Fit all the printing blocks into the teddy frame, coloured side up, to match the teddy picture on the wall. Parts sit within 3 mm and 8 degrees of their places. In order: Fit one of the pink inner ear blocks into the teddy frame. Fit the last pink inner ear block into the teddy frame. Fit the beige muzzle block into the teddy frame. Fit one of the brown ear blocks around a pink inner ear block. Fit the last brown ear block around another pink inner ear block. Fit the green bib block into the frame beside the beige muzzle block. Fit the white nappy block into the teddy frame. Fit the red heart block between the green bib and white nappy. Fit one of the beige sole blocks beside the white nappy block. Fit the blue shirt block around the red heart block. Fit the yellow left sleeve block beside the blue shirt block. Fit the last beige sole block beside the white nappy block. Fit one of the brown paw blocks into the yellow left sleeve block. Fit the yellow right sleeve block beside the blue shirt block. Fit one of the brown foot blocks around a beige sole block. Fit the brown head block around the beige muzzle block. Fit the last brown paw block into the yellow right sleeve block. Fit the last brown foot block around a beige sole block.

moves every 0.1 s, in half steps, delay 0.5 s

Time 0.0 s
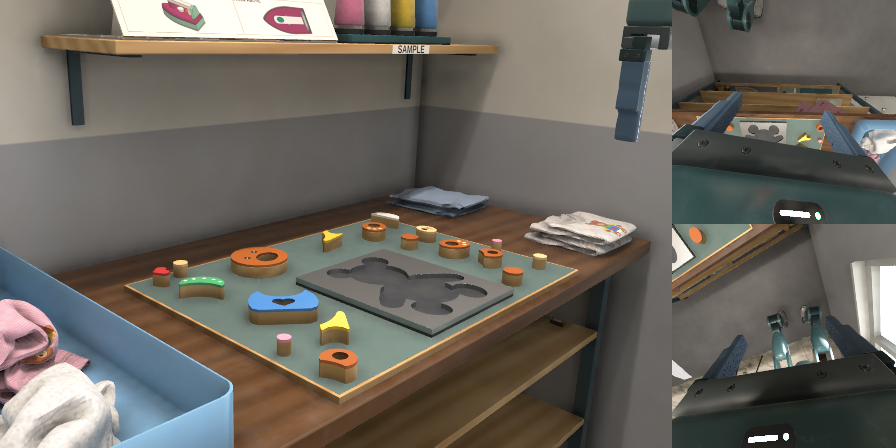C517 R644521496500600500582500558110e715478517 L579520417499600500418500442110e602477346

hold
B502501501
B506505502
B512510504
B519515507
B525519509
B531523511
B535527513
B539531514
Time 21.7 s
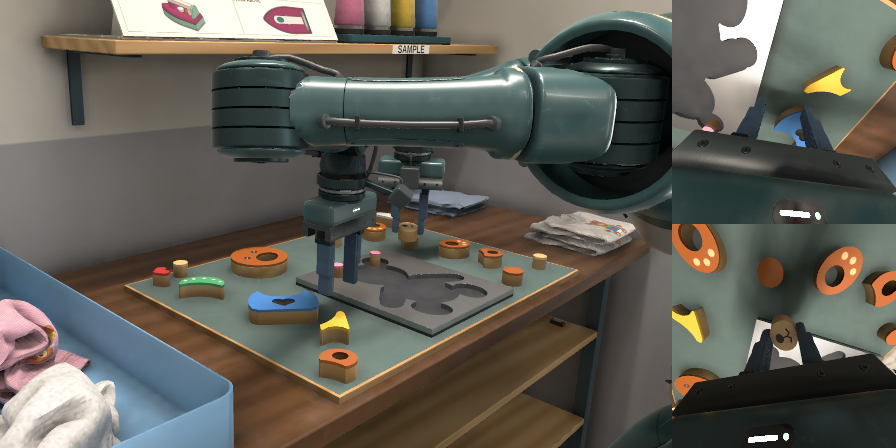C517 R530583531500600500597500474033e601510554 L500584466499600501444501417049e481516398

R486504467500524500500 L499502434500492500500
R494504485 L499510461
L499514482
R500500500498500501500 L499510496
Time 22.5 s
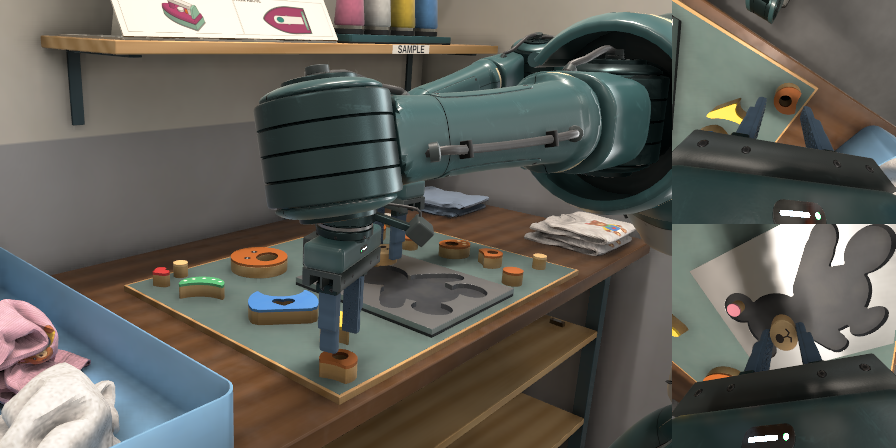C517 R519583504500600501564501423033e582509540 L500586429500600502457501410049e496516355

R501514502 L500508500498500499500
R502526499502500499500 L502516499
R502528499 L502518499
R500522500 L499518498
R500518500 L500514500
R500516500 L500512500
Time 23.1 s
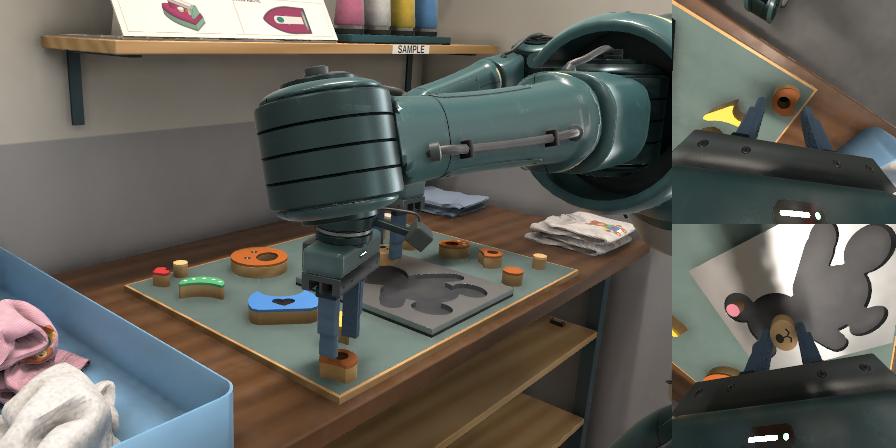C517 R519584504500600500564500423033e582509540 L500587428500600501457501410049e496517355

R500512500 L500510500
R500508500500500500506 L500508500500500500484
hold
R500502500
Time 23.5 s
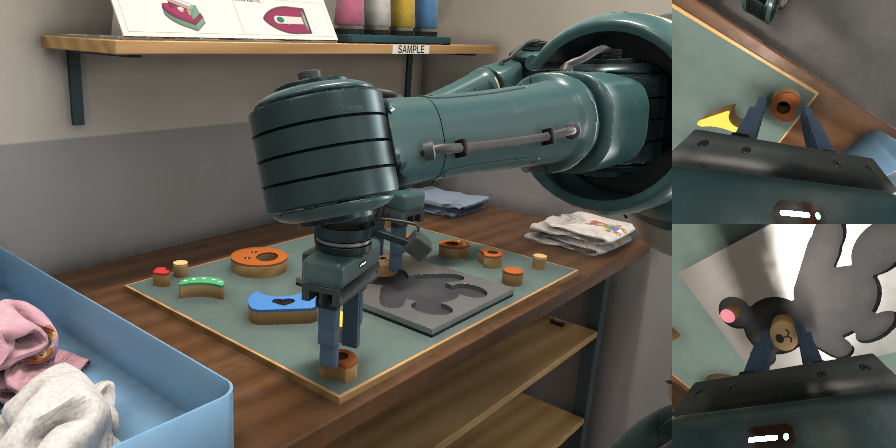C517 R519589504500600501564501423033e582513540 L500591428500600500457500410049e495518356

hold
hold
L500500500500500500496
R500498500 L500496500
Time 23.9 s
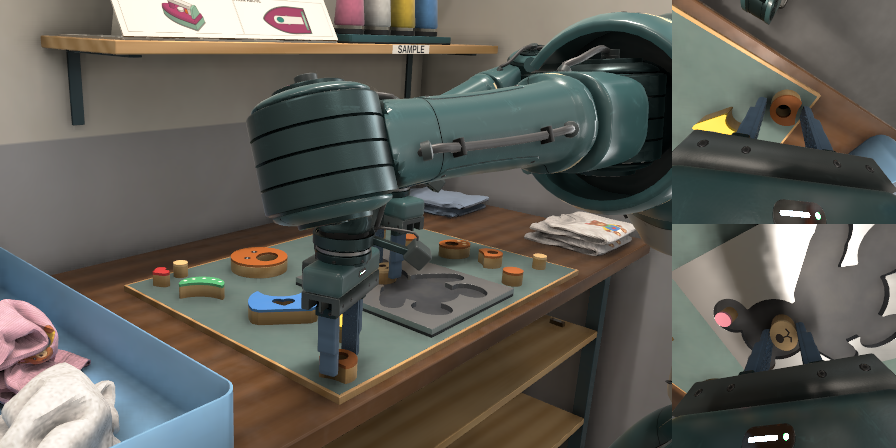C517 R519591504500600501564501423037e581514539 L500592428500600500457500410044e495518357

R500490500 L500486500
R500482500 L498474501
R502472501 L499460504500496500500
R510468505500500500515 L501454510500492500500
R527476515 L501466531500476500500
